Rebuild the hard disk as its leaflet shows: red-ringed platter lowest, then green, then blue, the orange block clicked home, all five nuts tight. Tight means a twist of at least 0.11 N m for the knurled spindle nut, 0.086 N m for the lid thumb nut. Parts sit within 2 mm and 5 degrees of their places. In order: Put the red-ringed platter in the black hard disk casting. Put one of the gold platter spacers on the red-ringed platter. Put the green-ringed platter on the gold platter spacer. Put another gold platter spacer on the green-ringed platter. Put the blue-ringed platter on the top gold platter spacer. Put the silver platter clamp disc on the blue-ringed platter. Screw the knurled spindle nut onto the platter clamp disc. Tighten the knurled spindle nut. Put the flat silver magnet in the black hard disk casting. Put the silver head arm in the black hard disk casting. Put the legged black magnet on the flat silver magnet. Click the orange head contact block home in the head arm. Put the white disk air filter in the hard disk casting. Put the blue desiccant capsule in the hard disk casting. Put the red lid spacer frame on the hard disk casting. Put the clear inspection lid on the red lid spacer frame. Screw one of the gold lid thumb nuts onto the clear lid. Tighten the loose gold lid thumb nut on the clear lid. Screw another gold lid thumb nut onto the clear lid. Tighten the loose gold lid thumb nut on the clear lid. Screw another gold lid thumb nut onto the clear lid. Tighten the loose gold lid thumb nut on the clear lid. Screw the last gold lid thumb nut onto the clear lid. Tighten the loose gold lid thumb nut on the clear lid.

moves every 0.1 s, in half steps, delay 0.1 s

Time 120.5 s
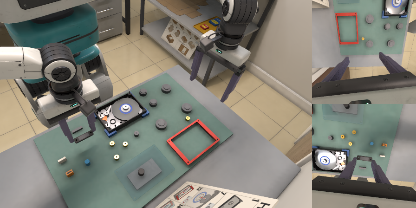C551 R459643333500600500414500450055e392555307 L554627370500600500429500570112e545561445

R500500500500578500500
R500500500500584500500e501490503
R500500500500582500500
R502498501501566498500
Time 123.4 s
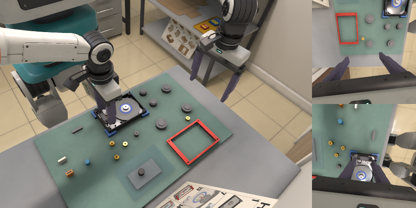C551 R474650355500600500439500579055e416554316 L554627370500600500429500570112e545561445

R500512500
R500508500
R500504500
R500502500
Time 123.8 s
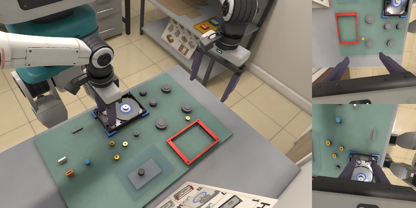C551 R474653355500600500439500579055e417555316 L554627370500600500429500570112e545561445

hold
hold
R500500500500500500510
R500500500500500500505
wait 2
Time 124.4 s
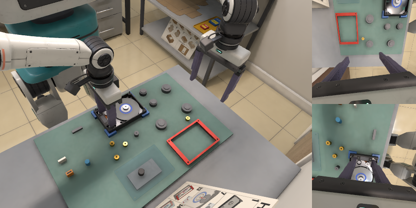C551 R474653355500600500439500579061e417556316 L554627370500600500429500570112e545561445

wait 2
R500496500
R501476498
R499454497500498500500
R494446485500486500500
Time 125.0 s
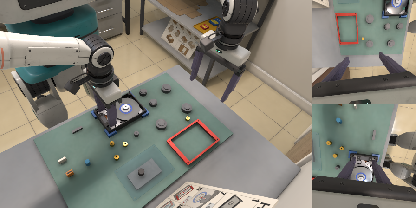C551 R474649355500600500439500579060e415553316 L554627370500600500429500570112e545561445

R490454473500474500468
R487474464500468500500e470486490
R484494461501464503500
R484504459499462502500
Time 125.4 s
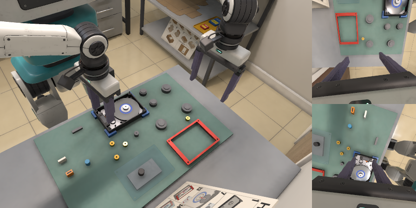C551 R471641349500600500424500565046e408550313 L554627370500600500429500570112e545561445

R484506459500464500500
R484504461500464500500
R484504461500462500500
R484504459500462500500
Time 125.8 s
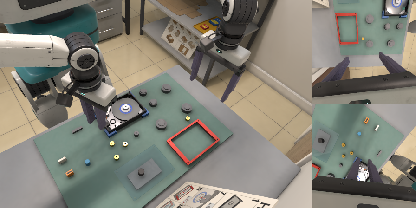C551 R469642341500600500410500544028e403552311 L554627370500600500429500570112e545561445

R484504459500464500500
R484502459498464499500
R484502459498462499500
R484504459499462502500
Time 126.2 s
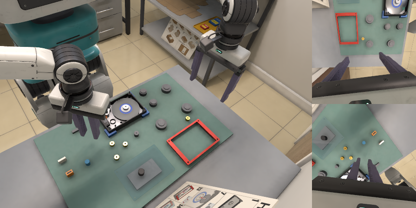C551 R465643332501600500402500517028e396554308 L554627370500600500429500570112e545561445

R484504459499462502500
R484504461500462500500
R484504461500464500500e478502497
R484504459500464500500e480500497
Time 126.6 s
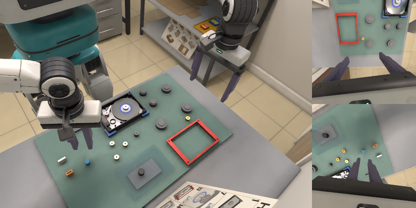C551 R462644323500600500401500488028e391557307 L554627370500600500429500570112e545561445

R486502459500462500500
R484504461500462500500
R484504461498464499500
R486504461498466499500
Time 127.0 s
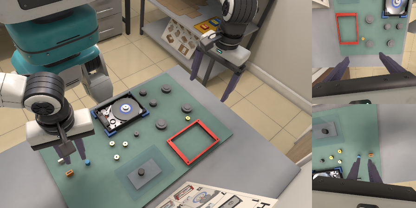C551 R458645314500600501408500461028e386558306 L554627370500600500429500570112e545561445

R488504466500470500500
R491508478499480502500
R496510488497488501500
R497508495
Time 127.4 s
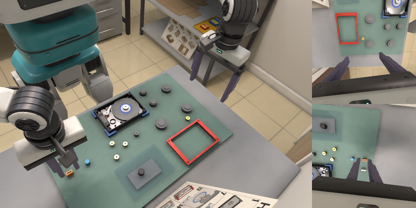C551 R456646307500600501419500442028e383559305 L554627370500600500429500570112e545561445

R499506497500498500500
hold
hold
hold
